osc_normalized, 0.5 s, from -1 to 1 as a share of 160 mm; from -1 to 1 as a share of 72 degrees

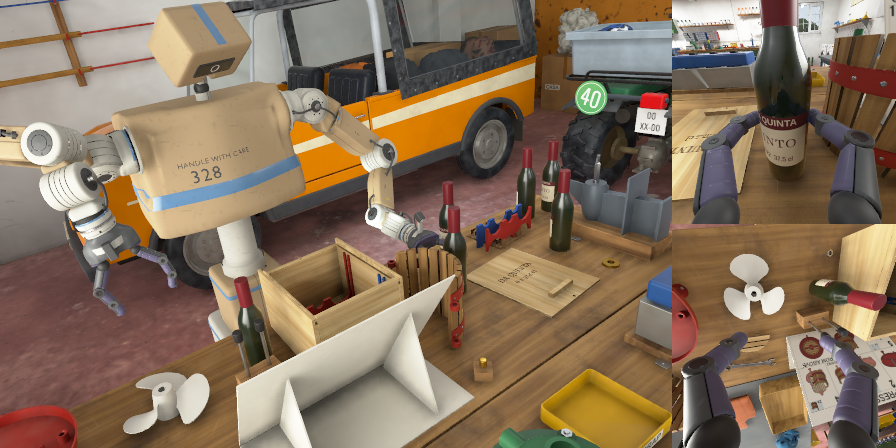R 373 -299 291, 6 21 -98, 15 97 21, 86, tips 0 -51 146, 0 51 147. L 448 406 104, 100 0 -8, 0 -100 0, 50, tips 0 34 146, 0 -33 146. Base. Camera 1227 -341 730, -80 44 -42, 53 84 -14

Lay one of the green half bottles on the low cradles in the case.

[-0.002, 0.002, 0.001, 0.000, 0.000, 0.000, -0.37, 0.000, 0.000, 0.000, 0.000, 0.000, 0.000, -0.142, -0.235, 0.573, 0.282, -0.163, -0.100, 0.44, 0.000, 0.000, 0.000, 0.000, 0.000, 0.000, 0.000, 0.000, 0.000]
